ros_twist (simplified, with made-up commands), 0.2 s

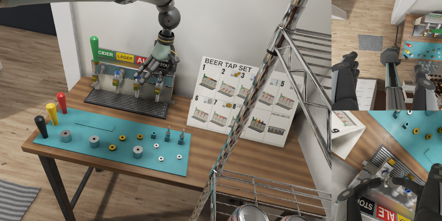R 646 -453 180, -4 3 -100, -71 71 5, 21, tips 0 -21 128, 23 98 133, 0 18 130, -23 100 131. L 537 144 543, 0 0 -100, 0 -100 0, 126, tips 0 76 145, 23 -74 147, 0 -74 147, -23 -74 147. Base. Camera -111 -552 671, 75 5 -66, 17 -98 12

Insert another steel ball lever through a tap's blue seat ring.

right_twist: {linear: {x: -0.002, y: 0.000, z: 0.016}, angular: {x: 0.00, y: 0.00, z: 0.00}}
right_gripper: {position: 0.021}
right_thumb: {thumb_x: 0.000, thumb_y: 0.000, thumb_z: 0.000}
right_index: {index_x: 0.000, index_y: 0.007, index_z: -0.008}
right_middle: {middle_x: 0.000, middle_y: 0.000, middle_z: 0.000}
right_ring: {ring_x: 0.000, ring_y: 0.000, ring_z: 0.000}
left_twist: {linear: {x: 0.000, y: 0.000, z: 0.000}, angular: {x: 0.00, y: 0.00, z: 0.00}}
left_gripper: {position: 0.126}
left_thumb: {thumb_x: 0.000, thumb_y: 0.000, thumb_z: 0.000}
left_index: {index_x: 0.000, index_y: 0.000, index_z: 0.000}
left_middle: {middle_x: 0.000, middle_y: 0.000, middle_z: 0.000}
left_ring: {ring_x: 0.000, ring_y: 0.000, ring_z: 0.000}
cmd_vel: {linear: {x: 0.000, y: 0.000}, angular: {z: 0.00}}
